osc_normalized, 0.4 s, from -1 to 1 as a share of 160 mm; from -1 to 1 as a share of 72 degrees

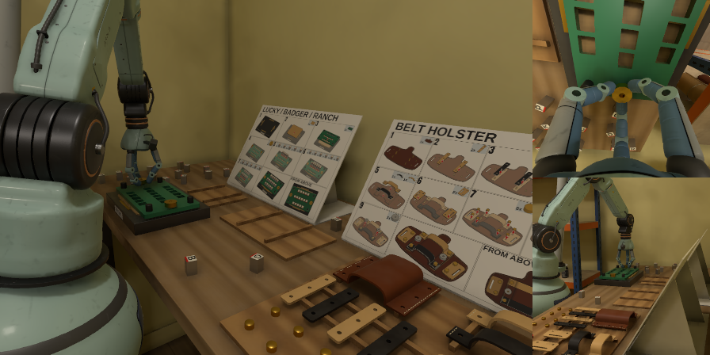R 214 423 60, 1 -1 -100, -92 39 -1, 23, tips 0 -18 146, 18 9 146, -17 11 146. Base. Camera -66 -531 337, 59 76 -27, 80 -60 3

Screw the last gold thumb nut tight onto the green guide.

[-0.002, 0.002, -0.002, 0.004, -0.001, -0.712, 0.89, 0.000, 0.000, 0.000, 0.004, 0.006, -0.001, 0.000, 0.000, 0.000, 0.000, 0.000, 0.000]
